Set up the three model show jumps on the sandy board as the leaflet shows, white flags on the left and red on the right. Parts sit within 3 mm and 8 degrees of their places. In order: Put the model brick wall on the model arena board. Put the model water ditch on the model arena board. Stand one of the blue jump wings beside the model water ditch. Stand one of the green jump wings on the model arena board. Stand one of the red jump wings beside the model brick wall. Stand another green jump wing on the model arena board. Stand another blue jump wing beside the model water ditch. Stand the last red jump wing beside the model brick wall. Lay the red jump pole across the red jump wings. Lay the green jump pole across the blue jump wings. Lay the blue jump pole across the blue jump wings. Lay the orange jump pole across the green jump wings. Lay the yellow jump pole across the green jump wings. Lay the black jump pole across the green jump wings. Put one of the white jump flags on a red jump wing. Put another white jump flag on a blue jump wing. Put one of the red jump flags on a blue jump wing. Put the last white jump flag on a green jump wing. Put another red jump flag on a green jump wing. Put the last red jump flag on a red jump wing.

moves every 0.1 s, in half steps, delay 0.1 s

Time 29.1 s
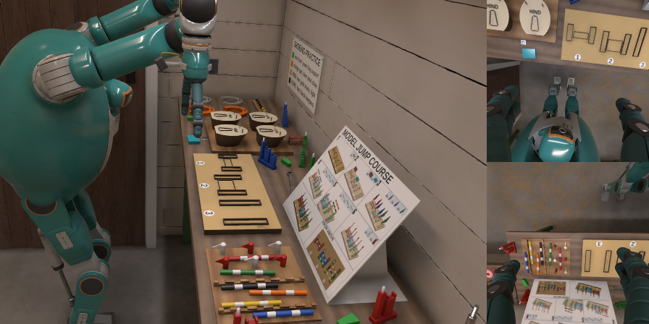C525 R482585477501600494478506597126t500425646i512574647m488574647e465554548 L463582602500600500523500403126t500575645i512426647m488426647e435548666

R480492473488502499500e507520491
R476490472486502499500e509524491
R474488472484500501500e511528491
R474488474482500501500e513532491
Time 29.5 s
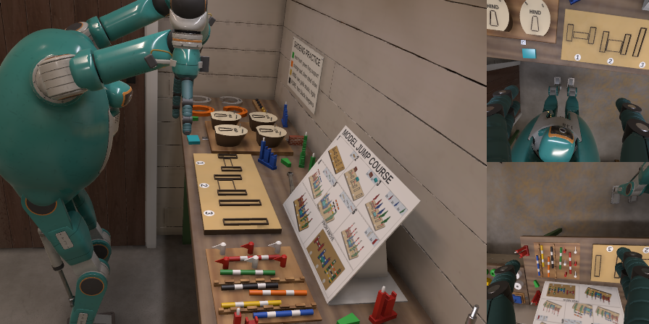C525 R477583471501599485479515597126t500425646i512574647m488574647e467558546 L463582602500600500523500403126t500575645i512426647m488426647e435548666

R472482472480500501500e511532489
R468478472478500502500e511536487
R466476474476498504500e511538487
R468472476472496506500e511542485
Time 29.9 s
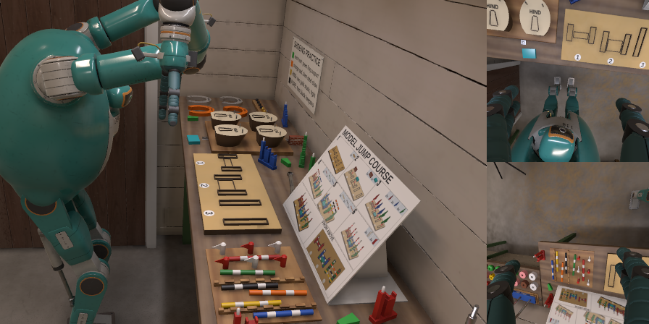C525 R470579465500595469479530593126t500425646i512574647m488574647e470566544 L463581602500600500523500403126t500575645i512426647m488426647e435548666

R468468480470496506500e509546485
R469464484468494506500e509548483
R469460488467494508500e507550481
R473456494463492513500e507554481
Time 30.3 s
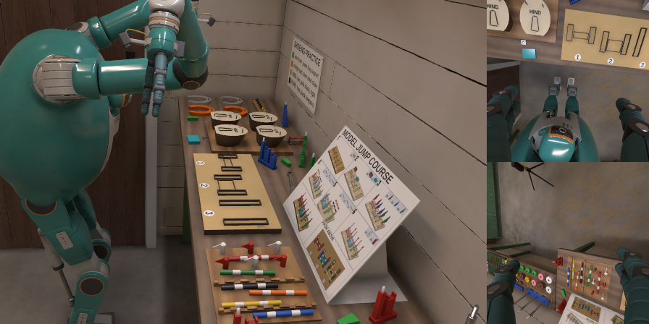C525 R463571460497585448473550582126t500425646i512574647m488574647e472575540 L463582602500600500523500403126t500575645i512426647m488426647e435548666

R476452502461490515500e505554480
R481452509459488517500e502560478
R483450517457486519500e498560476
R488450527456484523500e496562476
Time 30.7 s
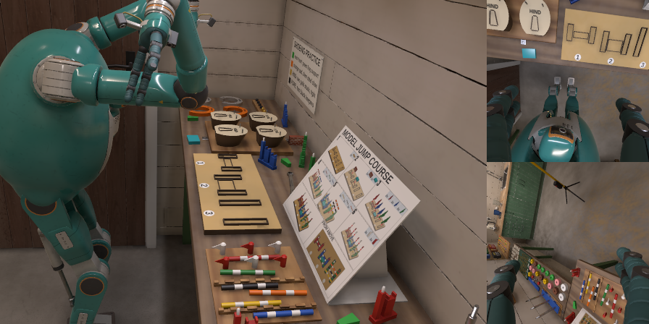C525 R458560460494565424460568561126t500425646i512574647m488574647e473588536 L463582602500600500523500403126t500575645i512426647m488426647e435548666

R497452536454484527500e494566474
R505454546452482532500e490568473
R510458555450480534500e486568471
R517466561449480538500e482570467
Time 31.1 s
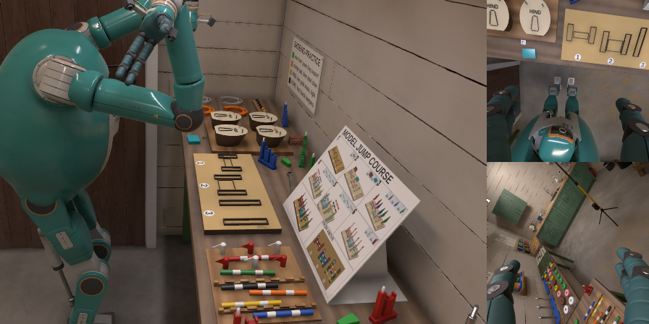C525 R458549469495532405438574528126t500425646i512574647m488574647e472602530 L463581602500600500523500403126t500575645i512426647m488426647e435548666

R525474568447482542500e477570462
R533480574445482544500e472568452
R544490579441482546500e465564438
R554500580438486551500e458558421
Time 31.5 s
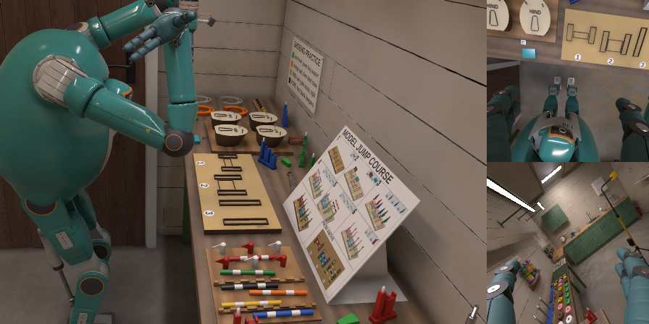C525 R464542485506491401416553490126t500425646i512574647m488574647e467617522 L463582602500600500523500403126t500575645i512426647m488426647e435548666

R564510580434490551500e449546401
R569520571431494547500e441528386
R568526557433496541500e437506382
R564526547436496535500e439486386
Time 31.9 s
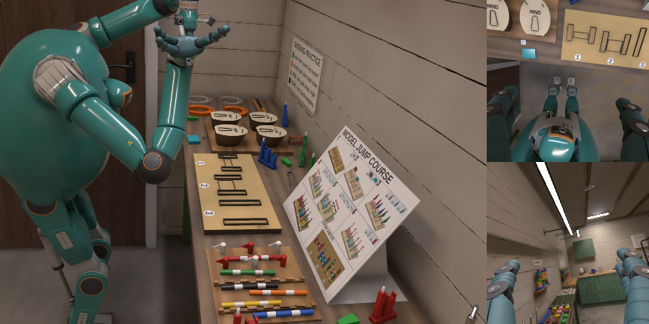C525 R479544502524448418405507468126t500425646i512574647m488574647e456627501 L463582602500600500523500403126t500575645i512426647m488426647e435548666

R555524542438496527500e440468394
R553530540437494523500e441458402
R551534538439490522500e441446412
R549542539440488524500e442436420
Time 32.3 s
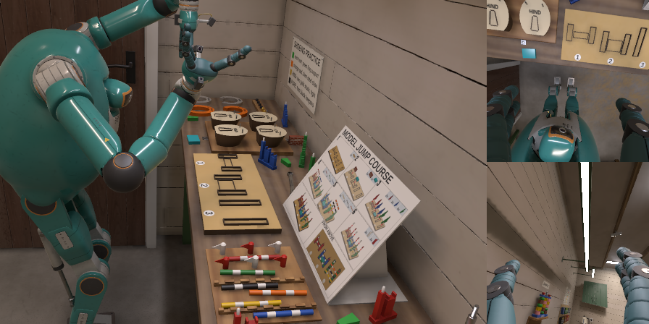C525 R491550513539422451409473470126t500425646i512574647m488574647e443622478 L463582602500600500523500403126t500575645i512426647m488426647e435548666

R547552535442486526500e443424430
R548570529442484530500e443418440
R546582523445484536500e446412450
R545598517445484542500e451410463
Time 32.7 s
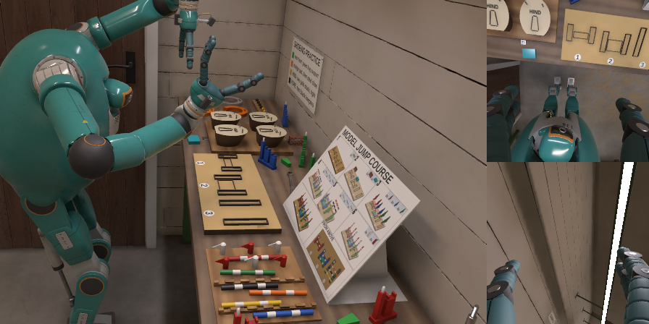C525 R503564521560420493421443480126t500425646i512574647m488574647e430606463 L463582602500600500523500403126t500575645i512426647m488426647e435548666

R542608519443480548500e456400473
R536612527444476552500e467404486
R529602540448474550500
R520578549453474544500
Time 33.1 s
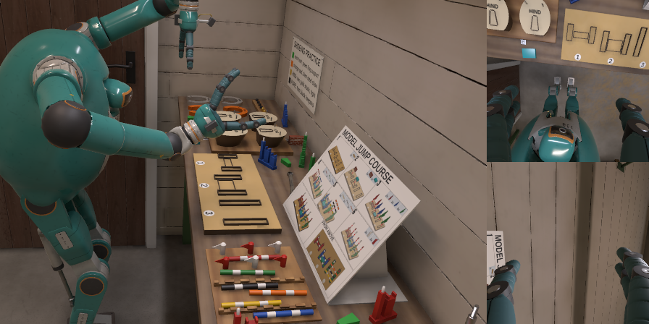C525 R512588527581452532449414501126t500425646i512574647m488574647e421586457 L463582602500600500523500403126t500575645i512426647m488426647e435548666

R508564556461474537500
R498556558462472533500
R492548557464472531500
R488542553466472527500
